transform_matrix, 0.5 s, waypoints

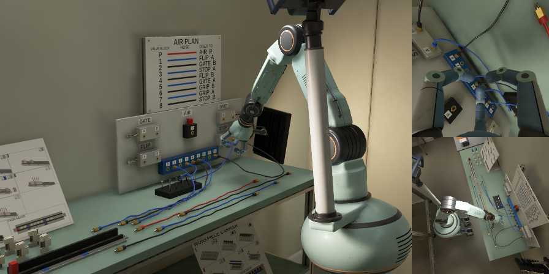R 540 -186 137, 56 -22 -80, -25 87 -42, 23, tips 0 -20 133, 17 10 132, -17 10 132. Base. Camera -790 1548 659, 63 -74 -21, -76 -65 1
matrix: -0.789 -0.247 0.563 0.540 -0.432 0.874 -0.222 -0.186 -0.437 -0.419 -0.796 0.137; gripper: 0.023; thumb: 0.000 -0.020 0.133; index: 0.017 0.010 0.132; middle: -0.017 0.010 0.132
base: 0.000 0.000 0.000

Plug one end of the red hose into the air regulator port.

matrix: -0.998 -0.048 0.042 0.448 -0.060 0.927 -0.370 -0.199 -0.021 -0.372 -0.928 0.073; thumb: 0.000 -0.019 0.133; middle: -0.018 0.009 0.133
